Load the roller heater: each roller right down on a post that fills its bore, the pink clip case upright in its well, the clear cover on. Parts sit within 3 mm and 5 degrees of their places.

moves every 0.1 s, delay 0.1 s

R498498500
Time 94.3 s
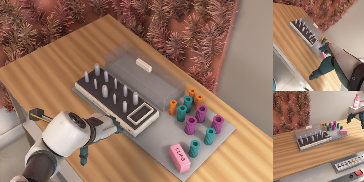C549 R477699376500600500548500588096t515488623i521606624m504606625r487607622l472604602e456616281

R498499500
hold
Re510503498
R499499500e514502498
Re516501498
Re517501498
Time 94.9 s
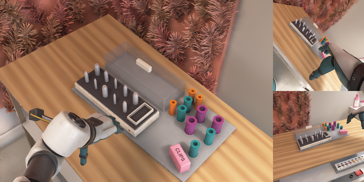C549 R477699376500600500548500588096t515488623i521606624m504606625r487607622l472604602e458616280

Re518501499
Re519500499
Re519500500
Re519499501
Re519498502
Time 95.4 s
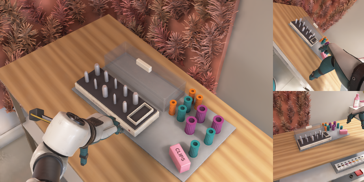C549 R477699376500600500548500588096t515488623i521606624m504606625r487607622l472604602e466614281

Re518498502
Re517498503
Re516497504
Re515495504
Re514495505
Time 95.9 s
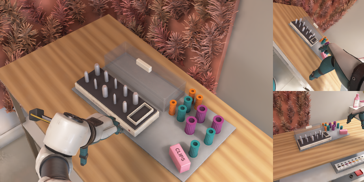C549 R477699376500600500547500588096t515488623i521606624m504606625r487607622l472604602e473611283

Re513494506
Re512493507
Re511493507
Re510492507
Re509492508
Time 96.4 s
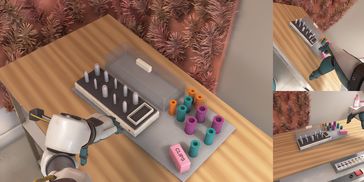C549 R477699376500600500548500588096t515488623i521606624m504606625r487607622l472604602e479605288

Re508492508
Re507493507
Re506493506
Re505494506
R499498500e504494505
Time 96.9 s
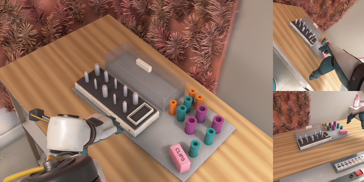C549 R477699376500600500547500588096t515488623i521606624m504606625r487607622l472604602e482600293

Re503496504
hold
Re502499501
R498498500
hold
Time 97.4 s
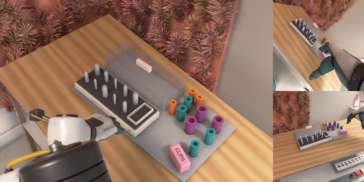C549 R477699376500600500547500588096t515488623i521606624m504606625r487607622l472604602e483597296

hold
hold
hold
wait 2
Ri501500500r500487501l500497502
Ri502500500m501500500r500460494l502476507
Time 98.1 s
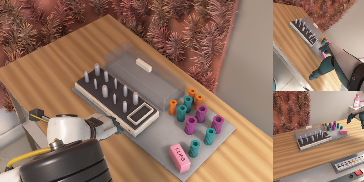C549 R477699376500600500547500588096t515488623i521606624m504606625r487607622l472604602e483597296

Ri502500500m502500500r502439468l506444494
Rm502500500r503450451l507440465
Rr502476458l504463454
Rl501492468
Rr500500494l500501486
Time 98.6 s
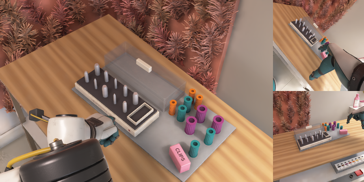C549 R477699376500600500547500588096t515488623i523606624m506606625r490540577l479538574e483597296

Rr500500495
Rr500501495l501500497 B503500504
Rr500500498 B510499514
Rr500501499 B519498526
Rr500501499 B527498537
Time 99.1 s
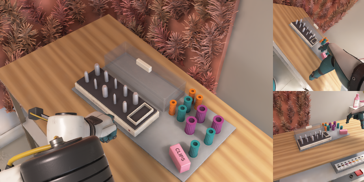C549 R476699377500600500547500588096t515488623i523606624m506606625r490540567l479539560e484597300

B535498547
Rr500500499 B541498556
B544498560
B546498563
B545498562
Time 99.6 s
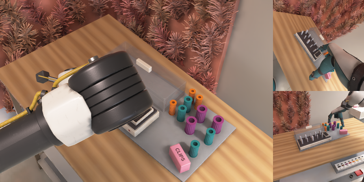C549 R472699414500600500529500596096t515488623i523606624m506606625r490540566l479539560e493596338

B542499559
B539499554
B533498545
B525498535
B517499524
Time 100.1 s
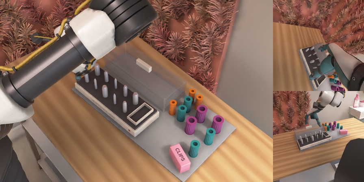C549 R460699450500600500510500599096t515488623i523606624m506606625r490540566l479539560e495596382

B508499512
hold
hold
hold
hold
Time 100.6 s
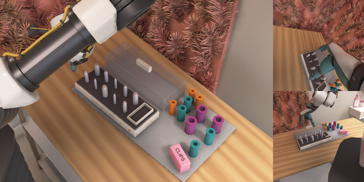C549 R454699459500600500504500600096t515488623i523606624m506606625r490540566l479539560e495597391

hold
hold
hold
hold
hold
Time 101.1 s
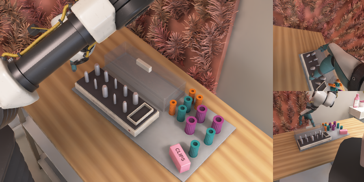C549 R455699460500600500504500600096t515488623i523606624m506606625r490540566l479539560e495597391

R499498499
R502497502501501500500
R508493507503503499500
R517488512505506498500
R526484516508508497500
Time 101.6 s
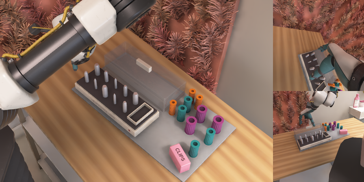C549 R456698461500600502506498600096t515488623i523606624m506606625r490540566l479539560e496597390

R535480518510511497500
R544476519511514496500
R553472518512517496500
R560470515512519495500
R567470509512521495500
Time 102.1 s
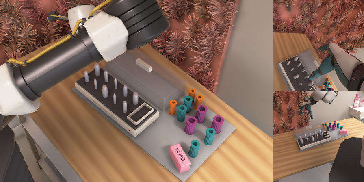C549 R474689470507598516524483596096t515488623i523606624m506606625r490540566l479539560e503602380

R571472503511524496500
R574476495511526498500
R574482487509527499500
R572490478507528500500
R568498472504528502500
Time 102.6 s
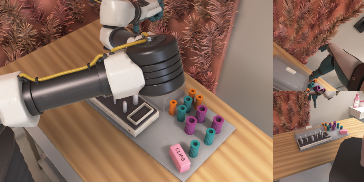C549 R511675473522593530558463572096t515488623i523606624m506606625r490540566l479539560e511618365

R561507467502528504500
R552516464501527506500
R541524464499525507500
R532530465497523509500e494544493
R523532467495520510500e492543498
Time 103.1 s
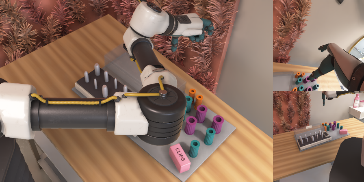C549 R546681456526594521590468531096t515488623i523606624m506606625r490540566l479539560e513642356

R512535471495518511500e490541500
R505534475495515511500e491535503
R499532479495512511500
R495528483495510510500
R493524487495508508500
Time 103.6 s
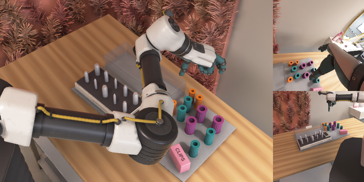C549 R553699441511599506599489504096t515488623i523606624m506606625r490540566l479539560e509660356

R493518492496505507500
R495512495498504505500
R496506497
hold
R498498499499500500500
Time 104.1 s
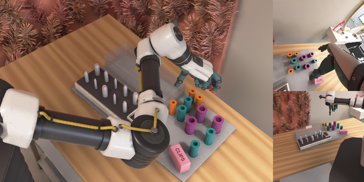C549 R550708437500600501600500494096t515488623i523606624m506606625r490540566l479539560e505669358

hold
hold
hold
hold
R499497500
R498496500
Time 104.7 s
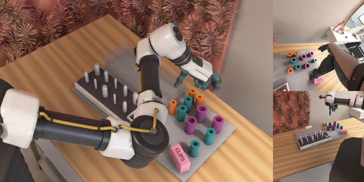C549 R550708437500600500600500494096t515488623i523606624m506606625r490540566l479539560e505670359

hold
hold
hold
R506505492500502500500t500511501i500485501m500488500
R514513484500504500500
R521521476500507500500t500514501i500488500m500488500
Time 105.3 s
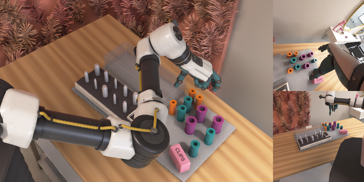C549 R550708437500600500600500494096t515488623i523605624m506606625r490540566l479539560e506668358

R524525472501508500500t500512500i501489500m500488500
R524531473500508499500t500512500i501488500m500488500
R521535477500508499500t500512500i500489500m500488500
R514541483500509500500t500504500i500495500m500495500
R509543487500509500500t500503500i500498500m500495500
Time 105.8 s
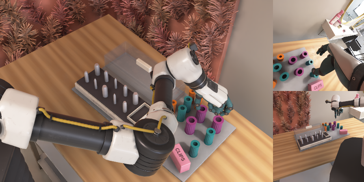C549 R563724424500600500598500480055t515511624i524579625m506583625r490540566l479539560e507666353

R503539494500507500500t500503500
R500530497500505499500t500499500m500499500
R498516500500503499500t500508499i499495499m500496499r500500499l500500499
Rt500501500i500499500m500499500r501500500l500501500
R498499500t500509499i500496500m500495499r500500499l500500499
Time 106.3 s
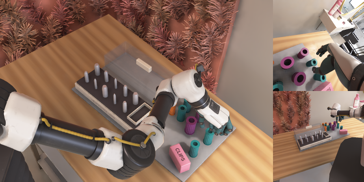C549 R566742420500600500595500469047t515515624i524576625m506578625r490540566l479539560e497683359

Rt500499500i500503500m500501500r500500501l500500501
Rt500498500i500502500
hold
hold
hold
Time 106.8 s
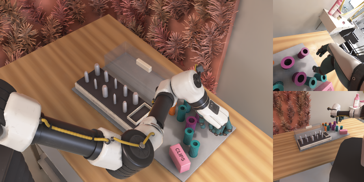C549 R566742420500600500595500469045t515517624i524577625m506577625r490540567l479539560e497683359

R499481500
R499464500
R499454500
R498458499
R498473499
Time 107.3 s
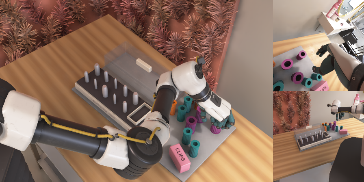C549 R566733420500600500595500469046t515516624i524577625m506577625r490540567l479539560e503674355

R499488500
hold
R499498500
R497499499
R489503499
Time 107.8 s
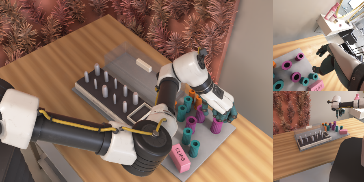C549 R566724420500600500595500469046t515516624i524577625m506577625r490540567l479539560e506667354

R480508499
R470514500
R464518500
R465522500
R470524500
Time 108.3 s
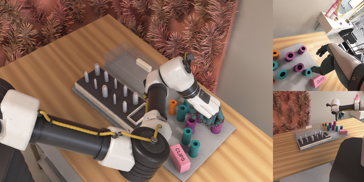C549 R555730420500600500595500469046t515516624i524577625m506577625r490540567l479539560e505671350

R480523501
R489521501
R496512500
hold
R499499500
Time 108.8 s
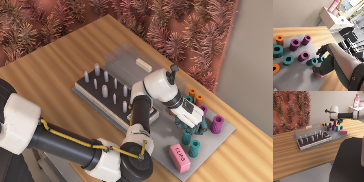C549 R546742420500600500595500469046t515516624i524577625m506577625r490540567l479539560e496684350

hold
R499498500
R499499500t500505500i500495500m500496500
R499506500
R499513500t500505500i500495500m500496500
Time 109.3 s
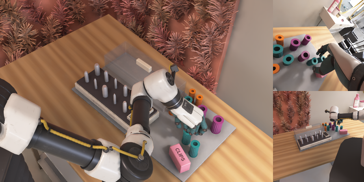C549 R546742420500600500595500469044t515517624i524576625m506576625r490540567l479539560e496684350

R499514500t500504500i500495500m500496500
R499509500t500504500i500495500m500496500
Ri500495500m500496500
R499500500t500504500i500495500m500496500
Rt500504500i500495500m500496500
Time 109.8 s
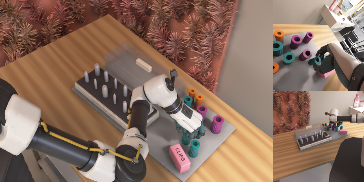C549 R546748420500600500595500469029t515524624i524567625m506569625r490540567l479539560e493689352

Rt500499500i500500499m500496500
Rm500496501
Ri500501500m500496500
Rt500505499i500498500m500500499r500500499l500500499
Rt501512497i499495499m500498498r500500497l500500497
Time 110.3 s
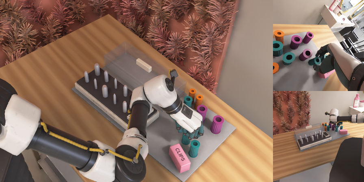C549 R546748420500600500595500469027t515523624i524566625m506564626r490540567l479539560e493689352

Rt500511498l501500497
R499495501t501511498i499495499m500495498r500500497l501501497
R498484501500498500500t501512498i499494499m500494498r500500497l501501497
R496471503500496499500t501513497i499493498r500500497
R486464511500493500500t501513497r500500497l500500498
